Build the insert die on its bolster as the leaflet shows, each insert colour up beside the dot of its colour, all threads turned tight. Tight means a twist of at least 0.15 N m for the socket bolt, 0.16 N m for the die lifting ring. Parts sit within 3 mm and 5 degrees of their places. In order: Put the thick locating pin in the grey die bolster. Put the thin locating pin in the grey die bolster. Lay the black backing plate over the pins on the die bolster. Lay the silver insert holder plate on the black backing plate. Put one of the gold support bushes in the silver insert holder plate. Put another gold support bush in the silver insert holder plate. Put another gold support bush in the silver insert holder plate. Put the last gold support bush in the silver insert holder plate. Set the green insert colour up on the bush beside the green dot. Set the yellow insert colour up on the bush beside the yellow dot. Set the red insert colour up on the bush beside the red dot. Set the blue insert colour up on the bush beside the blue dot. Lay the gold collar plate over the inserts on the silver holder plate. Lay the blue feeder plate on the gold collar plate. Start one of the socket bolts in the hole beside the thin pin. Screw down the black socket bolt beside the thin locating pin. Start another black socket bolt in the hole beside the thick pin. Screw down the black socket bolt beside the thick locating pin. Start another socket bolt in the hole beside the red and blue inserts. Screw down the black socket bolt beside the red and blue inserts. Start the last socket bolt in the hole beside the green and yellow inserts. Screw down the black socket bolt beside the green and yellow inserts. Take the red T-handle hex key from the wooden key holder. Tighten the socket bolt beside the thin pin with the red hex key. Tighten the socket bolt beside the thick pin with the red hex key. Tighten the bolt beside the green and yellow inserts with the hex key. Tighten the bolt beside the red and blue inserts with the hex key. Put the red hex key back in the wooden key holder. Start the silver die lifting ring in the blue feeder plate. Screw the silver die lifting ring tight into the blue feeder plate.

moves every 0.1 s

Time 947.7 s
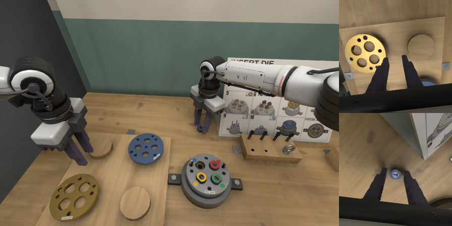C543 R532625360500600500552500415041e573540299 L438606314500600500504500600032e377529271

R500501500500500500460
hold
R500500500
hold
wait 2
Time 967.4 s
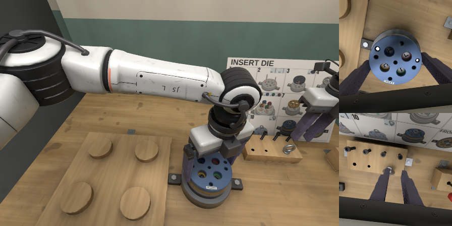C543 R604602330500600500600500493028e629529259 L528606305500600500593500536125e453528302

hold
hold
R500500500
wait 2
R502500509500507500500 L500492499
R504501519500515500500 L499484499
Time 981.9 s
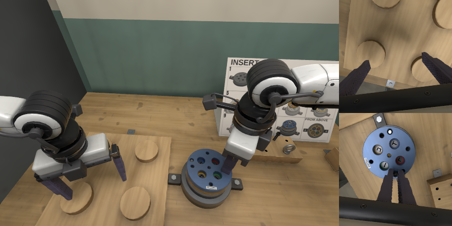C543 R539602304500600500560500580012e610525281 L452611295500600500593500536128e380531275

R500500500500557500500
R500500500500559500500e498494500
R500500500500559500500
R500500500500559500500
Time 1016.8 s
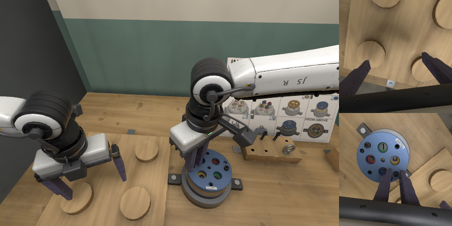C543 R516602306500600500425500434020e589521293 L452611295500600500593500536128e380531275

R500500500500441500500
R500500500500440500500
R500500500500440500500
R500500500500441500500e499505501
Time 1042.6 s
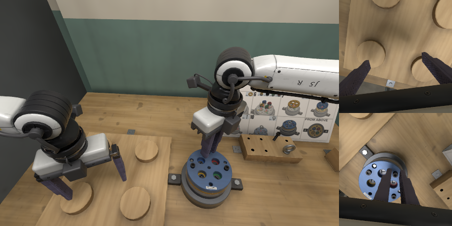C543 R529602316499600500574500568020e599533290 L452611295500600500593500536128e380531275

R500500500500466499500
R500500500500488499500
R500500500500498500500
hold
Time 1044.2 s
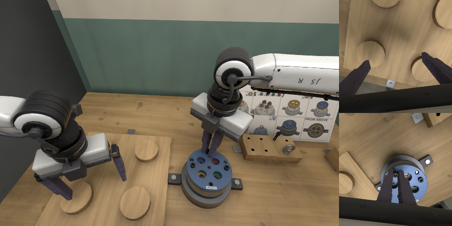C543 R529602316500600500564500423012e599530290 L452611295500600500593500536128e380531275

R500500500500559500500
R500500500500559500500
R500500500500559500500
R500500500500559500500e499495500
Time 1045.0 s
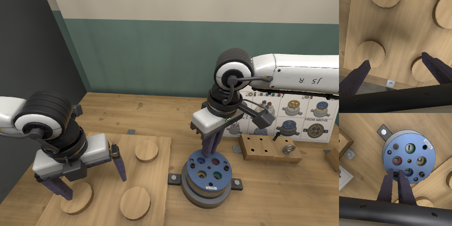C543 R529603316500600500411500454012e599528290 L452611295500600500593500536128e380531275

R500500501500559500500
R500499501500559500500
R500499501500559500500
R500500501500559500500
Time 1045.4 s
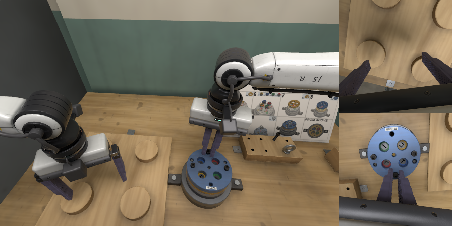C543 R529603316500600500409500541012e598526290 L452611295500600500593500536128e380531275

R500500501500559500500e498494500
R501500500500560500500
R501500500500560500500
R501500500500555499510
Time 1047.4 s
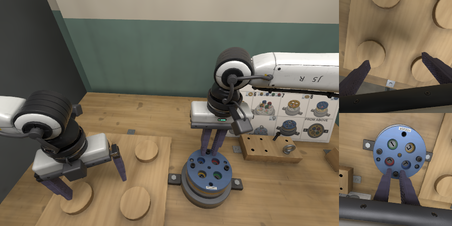C543 R529602316500600500400500492020e598527290 L452611295500600500593500536128e380531275

R499500500500441500500
R500500500500441500500
R500500500500440500500
R500500500500440500500e500500500
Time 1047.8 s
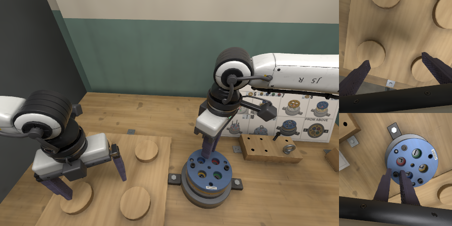C543 R529602316500600500444500417020e599529290 L452611295500600500593500536128e380531275

R500500500500441500500
R500500500500441500500
R500500500500441500500
R500500500500441500500
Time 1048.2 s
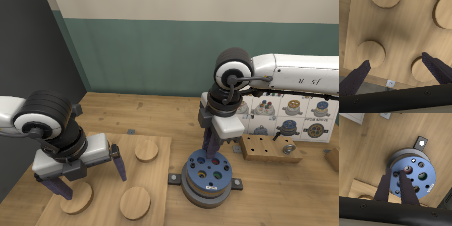C543 R529602316500600500530500404020e599530290 L452611295500600500593500536128e380531275

R500500500500441500500
R500500500500441500500e500500500
R500500500500441500500
R500500500500441500500
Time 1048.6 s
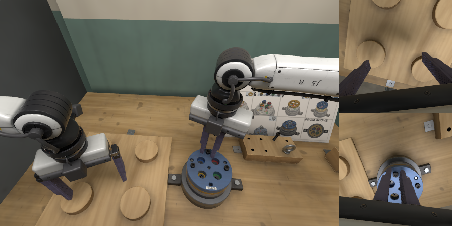C543 R528602316500600500593501463020e599531290 L452611295500600500593500536128e380531275

R501500500500441500500
R500500500500441500500
R500500500500441499500
R500500500500440499500e498498501
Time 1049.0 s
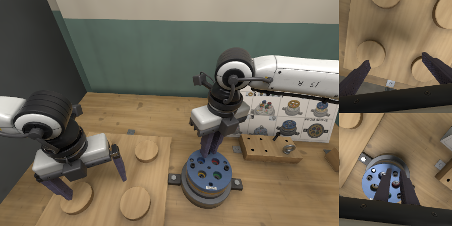C543 R529602316500600500587500549020e599533290 L452611295500600500593500536128e380531275

R500500500500445500480
R500500500500466500500
R500500500500488500500
R500500500500498500500
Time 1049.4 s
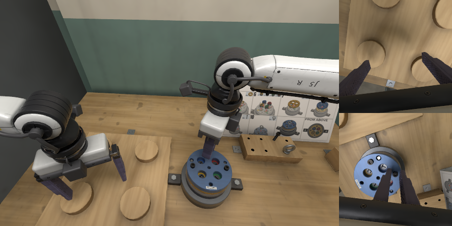C543 R529602316500600500550500587020e599532290 L452611295500600500593500536128e380531275

hold
R500500500
R500500500500504500500
R500500500500525500500
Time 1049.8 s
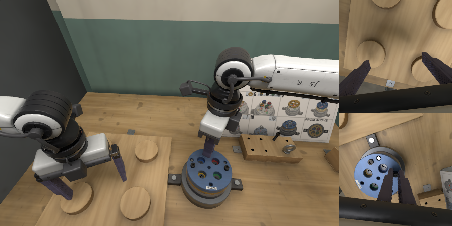C543 R529602316500600500552500585012e599532290 L452611295500600500593500536128e380531275

R500500500500547500500
R500500500500557500500
R500500500500559500500
R500500500500559500500e499495500
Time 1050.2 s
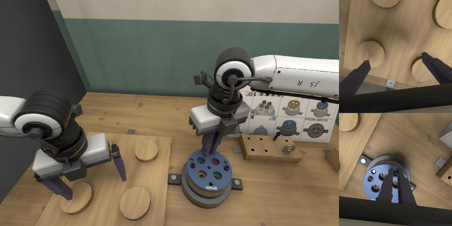C543 R529602316500600500597500523012e599532290 L452611295500600500593500536128e380531275

R500500500500559500500
R500500500500559500500
R500500500500559500500
R500500500500559500500
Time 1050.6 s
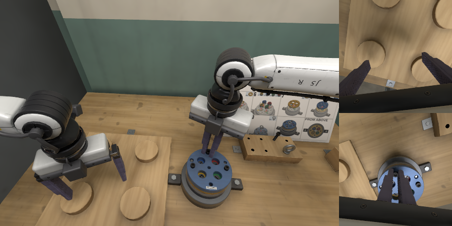C543 R529602316500600500579500439012e599531290 L452611295500600500593500536128e380531275

R500500500500559500500e499495500
R500500500500560500500
R500500500500560500500
R500500500500559500500
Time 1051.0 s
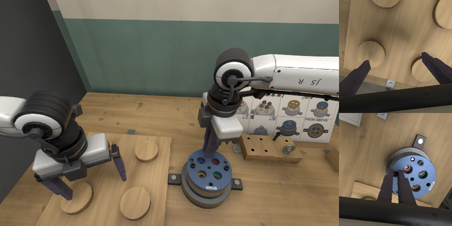C543 R529602316500600500502500400012e599530290 L452611295500600500593500536128e380531275

R500500500500559500500e499495500
R500500500500559500500
R500500500500559500500
R500500500500559500500
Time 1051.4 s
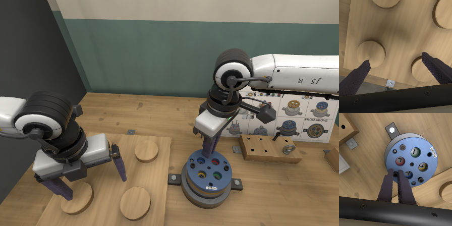C543 R529603316500600500423500436012e599528290 L452611295500600500593500536128e380531275

R500500500500559500500
R500500500500559500500e500494499
R500500500500559500500
R500500500500560500500
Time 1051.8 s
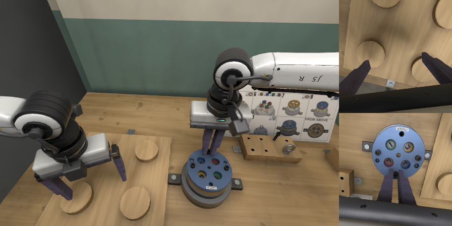C543 R529602316500600500402500519012e598526290 L452611295500600500593500536128e380531275

R500500500500560500500
R500500500500559500500
R500500500500559500500e500493499
R500500500500559500500
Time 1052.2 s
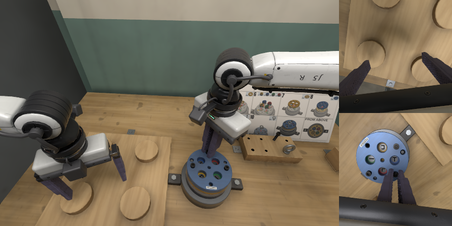C543 R529602316500600500444500583012e598525290 L452611295500600500593500536128e380531275

R500500500500555500510
R500500500500534500508
R500500500500512500500
hold
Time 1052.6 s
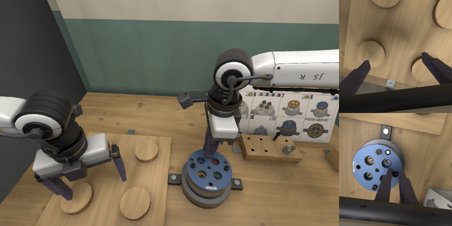C543 R529603316500600500505500600020e598524290 L452611295500600500593500536128e380531275

hold
hold
R500500500500475500500
R500500500500450500500
R501500500500442500500
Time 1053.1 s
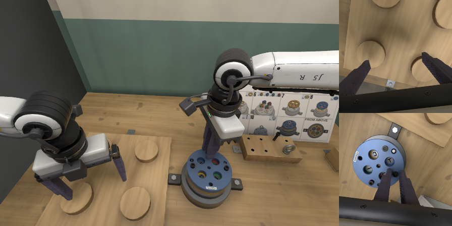C543 R529603316500600500469500595020e598525290 L452611295500600500593500536128e380531275

R500500500500441500500e500501500
R500500500500441500500
R500500500500441500500
R500500500500441500500
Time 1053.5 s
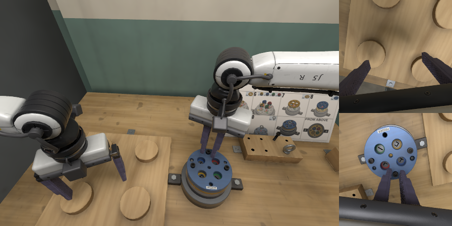C543 R529602316500600500407500536020e598526290 L452611295500600500593500536128e380531275

R500500500500441500500
R500499500500441500500
R500500500500441500500e501502500
R500500500500440501500
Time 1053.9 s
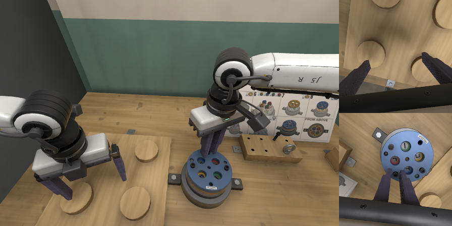C543 R529602316501600500413500450020e598528290 L452611295500600500593500536128e380531275

R500500500500440501500
R500500500500441500500
R500500500500441500500e500500500
R500500500500441500500
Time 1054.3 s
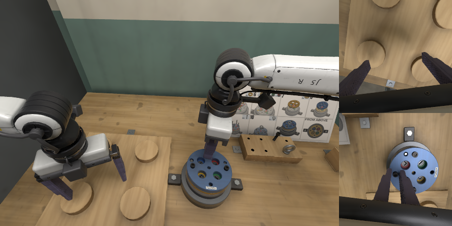C543 R529603316500600500485500401020e599529290 L452611295500600500593500536128e380531275

R500500500500441500500
R500500500500441500500
R500500501500441500500
R500500500500441500500
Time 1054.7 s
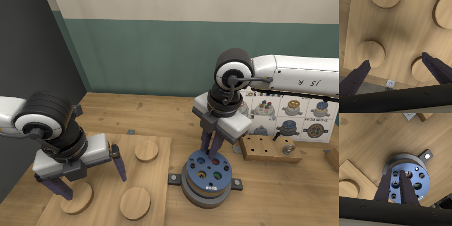C543 R529603316500600500568500427020e599531290 L452611295500600500593500536128e380531275

R500500500500441500500e500501500
R500500500500441500500
R500500500500441500500
R500500500500441500500
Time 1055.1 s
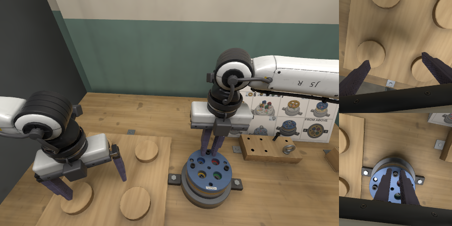C543 R529603316500600500600500507020e599532290 L452611295500600500593500536128e380531275

R500500500500441500500e500500500
R500500500500440500500
R500499500500444500480
R500500500500466500500
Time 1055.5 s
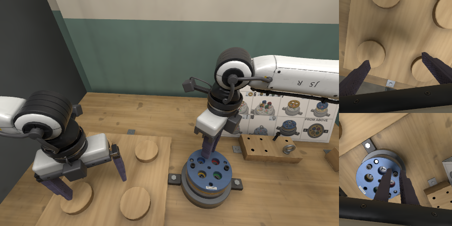C543 R529602316500600499559501581020e599533290 L452611295500600500593500536128e380531275

R500500500501488500500
hold
R500500500500504499500
R500500500500525499500
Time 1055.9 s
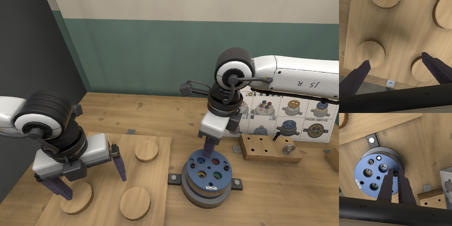C543 R529602316500600500552500586012e599533290 L452611295500600500593500536128e380531275

R500500500500548500500e499495500
R500500500500557500500
R500500500500559500500
R500500500500559500500
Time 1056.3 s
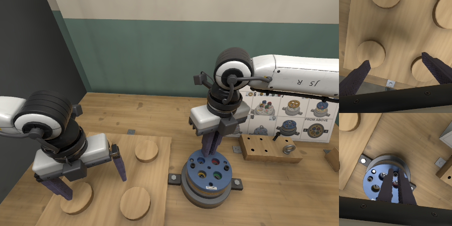C543 R529602316500600500594500534012e599531290 L452611295500600500593500536128e380531275

R500500500500559500500
R500500500500559500500
R501500500500559500500e501495499
R501500500500559500500
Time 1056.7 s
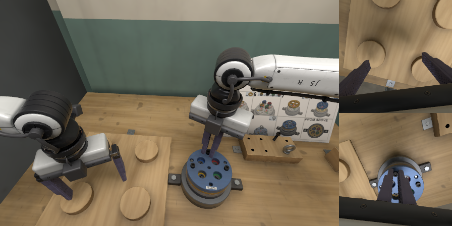C543 R529602316500600500579500439012e599531290 L452611295500600500593500536128e380531275

R501500500500560500500
R501500500500560500500
R501500500500559500500
R501500500500559500500e498494500
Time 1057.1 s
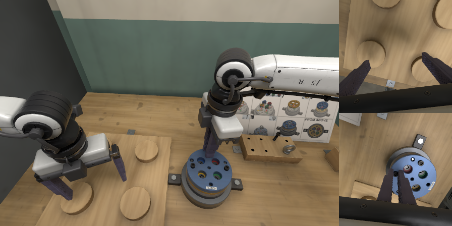C543 R529602316500600500502500400012e599530290 L452611295500600500593500536128e380531275

R501500500500559500500
R501500500500559500500
R501500500500559500500
R501500500500560500500
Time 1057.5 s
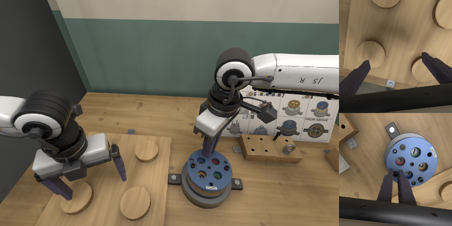C543 R529602316500600500424500436012e599528290 L452611295500600500593500536128e380531275

R501500500500560500500e498494500
R501500500500559500500
R501500500500559500500
R501500500500559500500
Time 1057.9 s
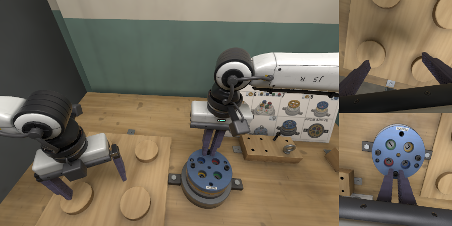C543 R529602316500600500402500520012e599526290 L452611295500600500593500536128e380531275

R500500500500559500500
R500500500500559500500e498494500
R500500500500559500500
R500500500500559500500
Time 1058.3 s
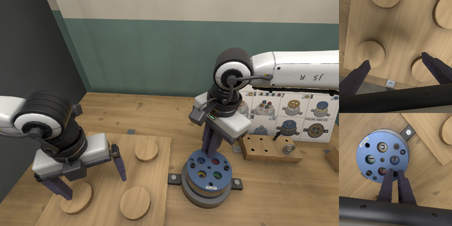C543 R529602316500600500454500589012e598524290 L452611295500600500593500536128e380531275

R500500500500555500510
R500500500500535500508
hold
R500500500500502500500
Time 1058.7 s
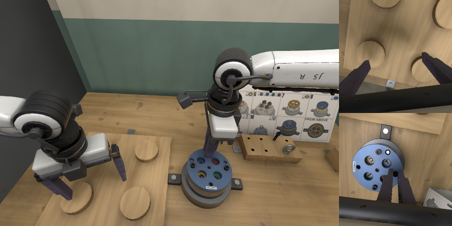C543 R529602316500600500505500600012e598524290 L452611295500600500593500536128e380531275

hold
hold
hold
hold
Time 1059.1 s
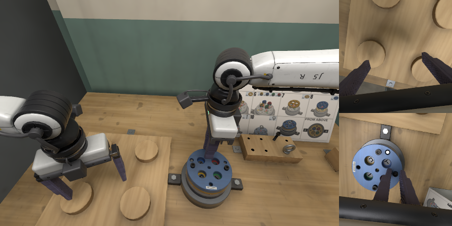C543 R529602316500600500505500600020e598524290 L452611295500600500593500536128e380531275

hold
hold
R500493500
R501486500500499500508
R505484502500493501500
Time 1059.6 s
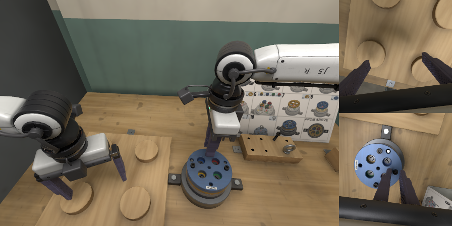C543 R529599316500600500503500600020e598522289 L452611295500600500593500536128e380531275

R512486504500486500500
R523493508500473500500
R532500511500461500500e521504487
R538504513500454500500e523506485
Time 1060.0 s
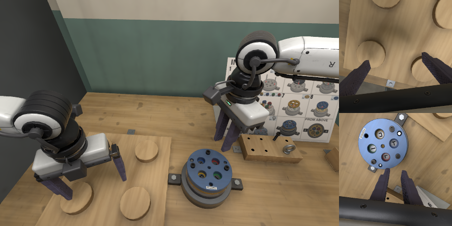C543 R540596320500600500458500591028e605523285 L452611295500600500593500536128e380531275

R540505515500450500500e523508484
R542506515500448499500
R542507515500448499500
R541507515500449500500
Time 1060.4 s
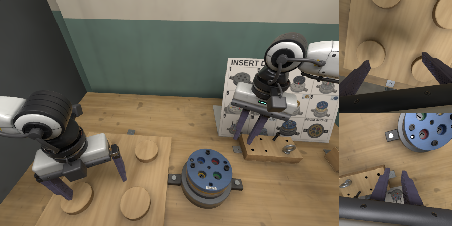C543 R558599327500600500407500536028e614527279 L452611295500600500593500536128e380531275

R541508515500449500500
R541508515501448500500
R541507515501448500500e511504488
R541506514500448499500e508503491
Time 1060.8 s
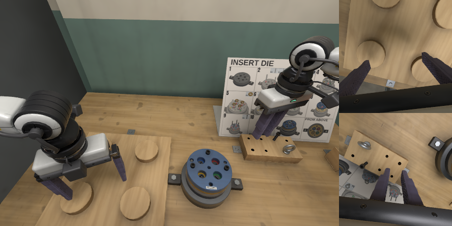C543 R576602334500600500408500461028e620530273 L452611295500600500593500536128e380531275

R541504514500449499500e506503493
R539504514501451500500e506503493
R535503513501455500500
R526502510500466500500
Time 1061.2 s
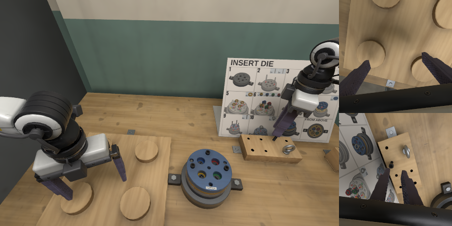C543 R592604339500600500454500411028e622532270 L452611295500600500593500536128e380531275

R516501506500479499500
R507501503500490499500
hold
hold
R500500500
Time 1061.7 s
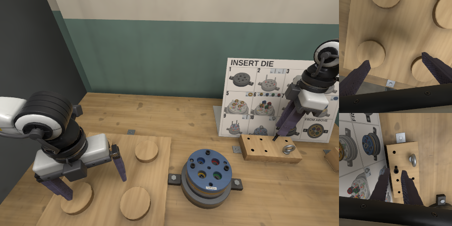C543 R595605341500600500467500406028e622533271 L452611295500600500593500536128e380531275

hold
hold
R500505499
R500510498501499500500
R500512498
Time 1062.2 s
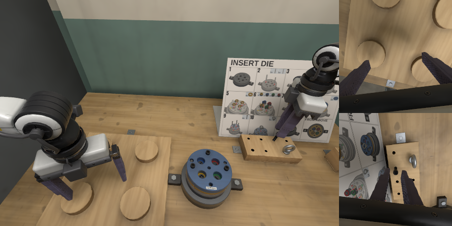C543 R595607340500600501467501405028e622534270 L452611295500600500593500536128e380531275

R500511500500500500472
R500507500
R500503500
hold
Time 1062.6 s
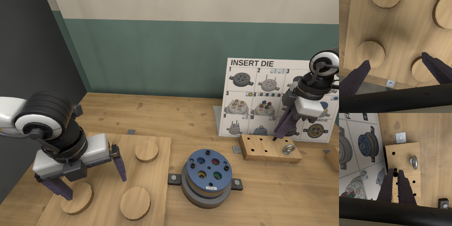C543 R595610340500600500467500406012e622535270 L452611295500600500593500536128e380531275

hold
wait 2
R500492500
R500482500
R499468500500499500500
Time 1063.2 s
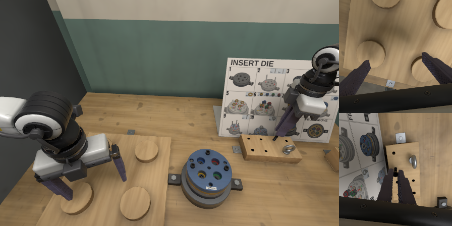C543 R595606340500600500467501406012e622533270 L452611295500600500593500536128e380531275

R497457498500496500500
R489452493500486500500
R479453486499473500500
R469463479499460500500e499484497
